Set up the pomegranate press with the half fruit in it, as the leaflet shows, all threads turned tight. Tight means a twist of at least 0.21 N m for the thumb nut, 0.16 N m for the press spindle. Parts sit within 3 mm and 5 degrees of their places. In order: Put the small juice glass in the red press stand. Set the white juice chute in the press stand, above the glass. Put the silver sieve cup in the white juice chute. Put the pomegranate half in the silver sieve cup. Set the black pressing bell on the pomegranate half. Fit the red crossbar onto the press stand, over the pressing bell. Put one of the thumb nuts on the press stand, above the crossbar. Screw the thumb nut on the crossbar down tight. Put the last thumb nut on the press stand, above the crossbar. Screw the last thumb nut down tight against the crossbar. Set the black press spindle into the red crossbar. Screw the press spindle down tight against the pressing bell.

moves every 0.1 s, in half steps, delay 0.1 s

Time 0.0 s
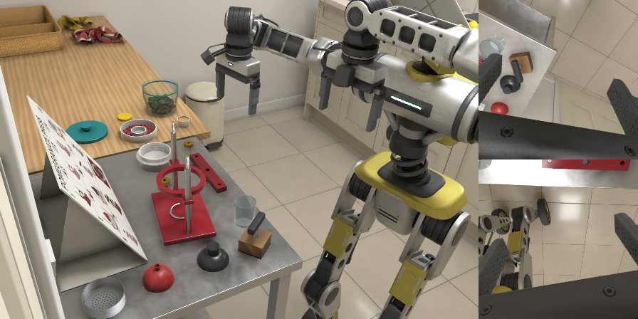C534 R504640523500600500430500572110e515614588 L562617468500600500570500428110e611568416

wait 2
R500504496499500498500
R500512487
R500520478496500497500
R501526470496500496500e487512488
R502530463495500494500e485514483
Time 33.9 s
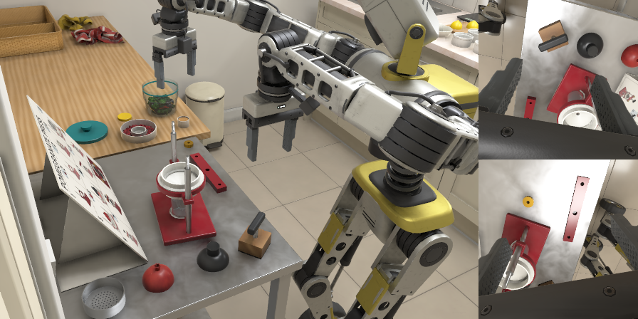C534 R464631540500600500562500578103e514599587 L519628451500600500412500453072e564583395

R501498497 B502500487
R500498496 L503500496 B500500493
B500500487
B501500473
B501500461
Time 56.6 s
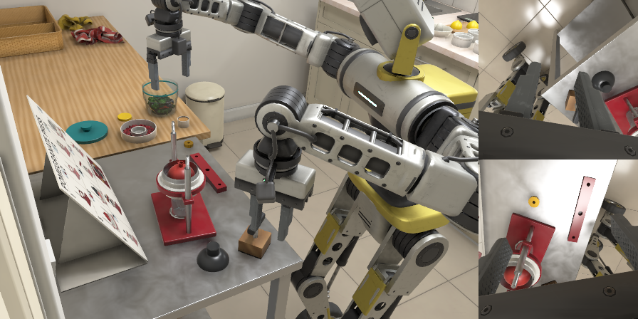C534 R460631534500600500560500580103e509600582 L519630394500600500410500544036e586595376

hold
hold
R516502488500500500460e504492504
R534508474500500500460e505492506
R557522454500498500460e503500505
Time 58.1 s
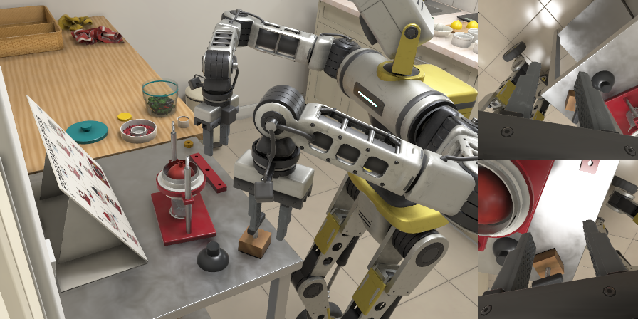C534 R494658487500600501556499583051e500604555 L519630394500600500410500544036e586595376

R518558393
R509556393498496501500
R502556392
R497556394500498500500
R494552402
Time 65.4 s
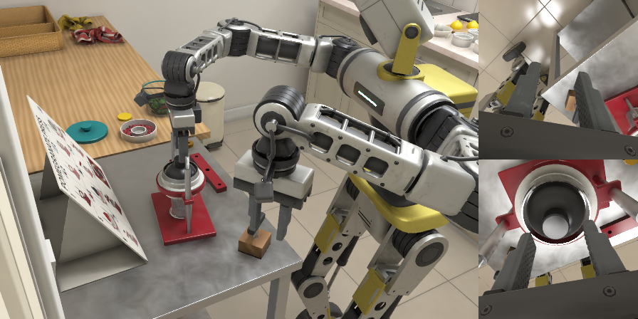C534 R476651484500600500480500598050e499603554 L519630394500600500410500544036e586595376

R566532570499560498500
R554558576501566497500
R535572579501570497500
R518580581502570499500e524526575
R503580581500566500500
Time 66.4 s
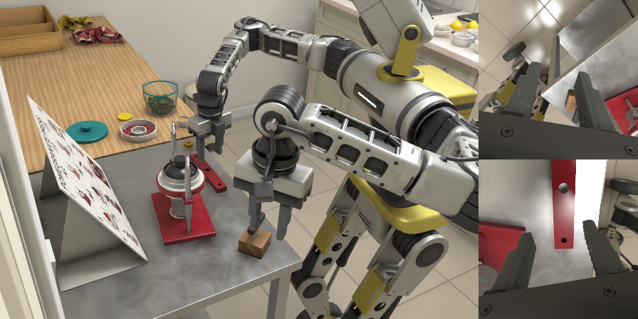C534 R486683526500600500581500559050e514617593 L519630394500600500410500544036e586595376

R489532532502518499500
R495516512
hold
R500500500
hold
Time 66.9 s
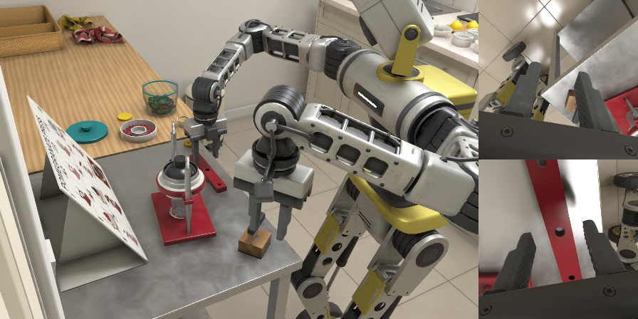C534 R484689532500600500587499549050e515619595 L519630394500600500410500544036e586595376

hold
hold
hold
R502500499
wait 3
R496510504
R493524508
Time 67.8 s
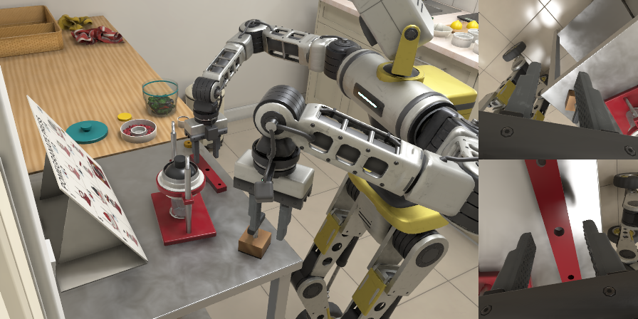C534 R484689532500600500587500550050e515619595 L519630394500600500410500544036e586595376

R494536510
R495542507
R497538504
R500526500
R500514500
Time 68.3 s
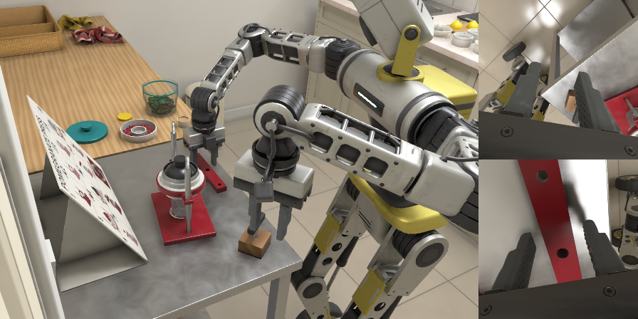C534 R482699534501600500587499550050e515622594 L519630394500600500410500544036e586595376

hold
hold
hold
R500498500498500501473
hold
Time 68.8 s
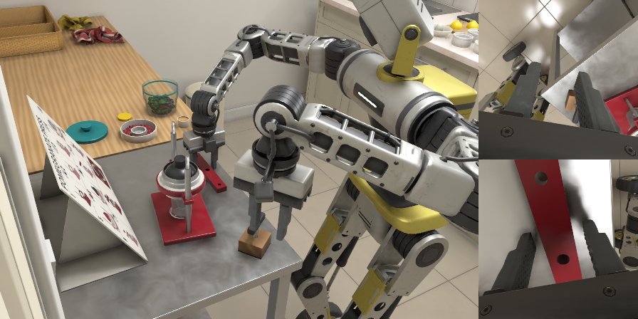C534 R482700534500600500587500550036e515622594 L519630394500600500410500544036e586595376

R500500500
hold
R501488497
R500468491e496482496
R501442475500502500490
R502416454500504500500
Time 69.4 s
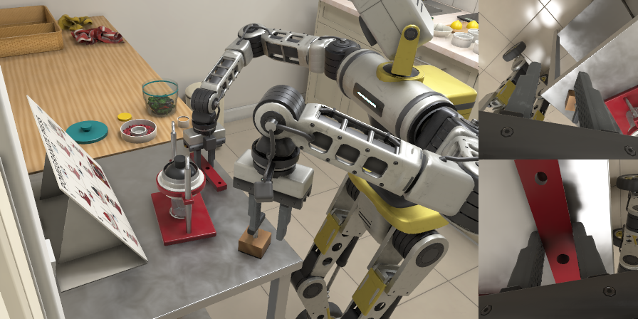C534 R482695532500600500587500549030e514619593 L519630394500600500410500544036e586595376

R502402441500506500500
R502396436500506500500
R505396437500506500500
R503396438500506500500
R500396437500508500500
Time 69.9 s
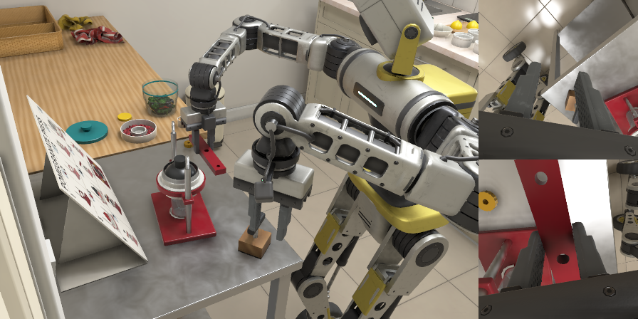C534 R483669516500600500590500545030e507611583 L519630394500600500410500544036e586595376

R497398436500508500500e479448439
R489402434500508500500
R476408429500510500500
R462422423500510500500
R450438418498510501500
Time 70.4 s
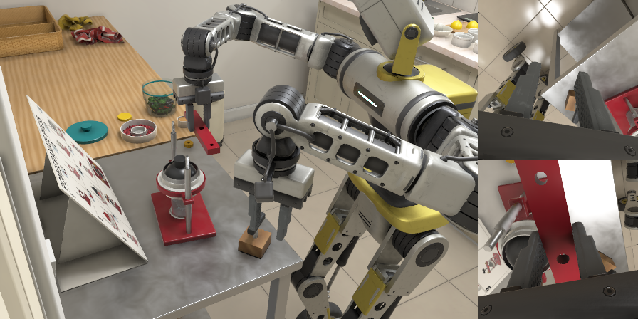C534 R479642498500600500593500537030e502598562 L519630394500600500410500544036e586595376

R454466434498506501500
R469500460498504501500
R485518483
R494512496
hold
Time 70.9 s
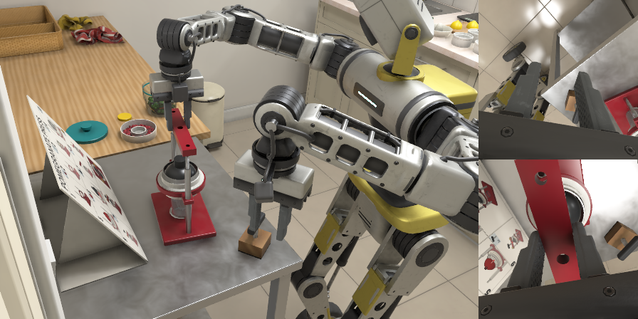C534 R471638486500600500595500532030e501597550 L519630394500600500410500544036e586595376

R500500500
hold
hold
R500502500
R499506498
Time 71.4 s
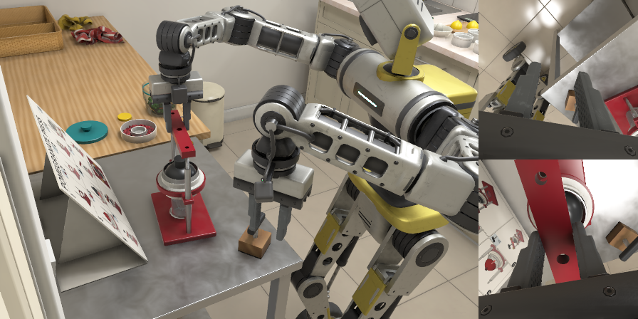C534 R471639485500600500595500532030e501597550 L519630394500600500410500544036e586595376

R499512498
R500516500
R500510500
R502506499
hold
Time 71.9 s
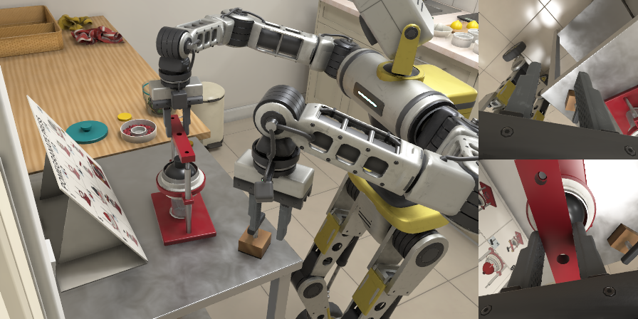C534 R471642485500600500595500532030e500599550 L519630394500600500410500544036e586595376

hold
R500510500
R500520500
R500526500
R500522500
R500516500
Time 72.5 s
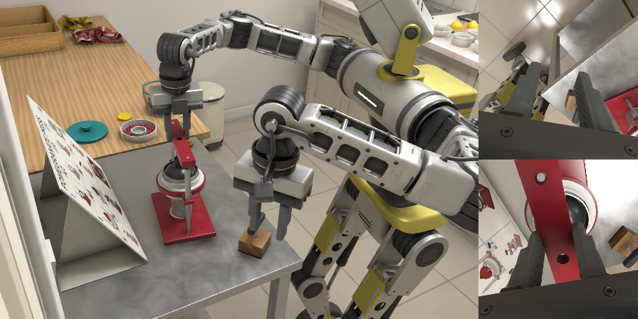C534 R471646485500600500595500533030e500601551 L519630394500600500410500544036e586595376

R500510500
hold
hold
R500500500500500500516
hold
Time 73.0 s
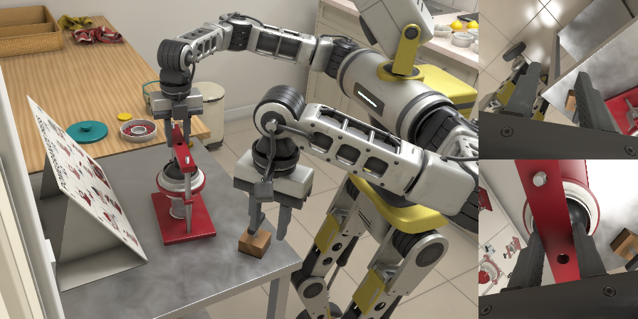C534 R471648485500600500595500532030e500602551 L519630394500600500410500544036e586595376

hold
hold
R502496499
R500478500
R499456503
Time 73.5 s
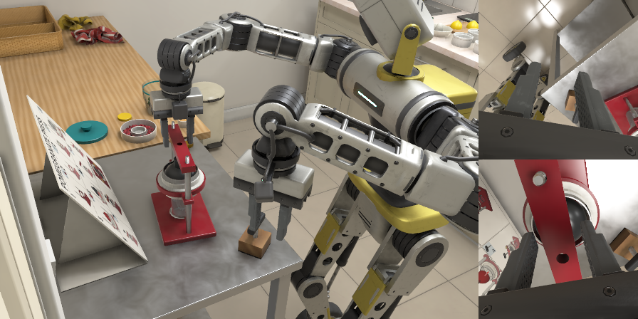C534 R471646485500600500595500532046e500601551 L519630394500600500410500544036e586595376

R500436522500496500500
R500430549500490500500
R498458581500484500500
R498496604500482500500
R499530610502482499500e519520600
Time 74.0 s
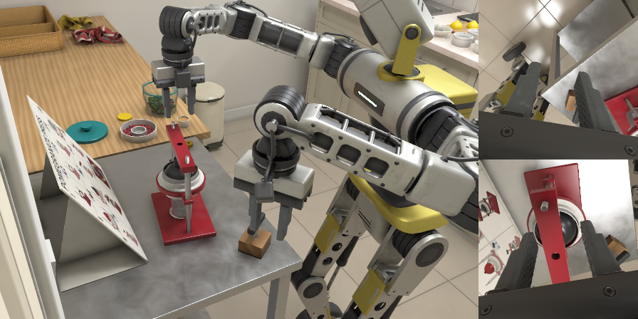C534 R470635502500600500591500542046e503597564 L519630394500600500410500544036e586595376

R497550606502482499500e525524595
R498564599500482500500
R498570595500482500500
R498574590500484500500
R499578588502486499500
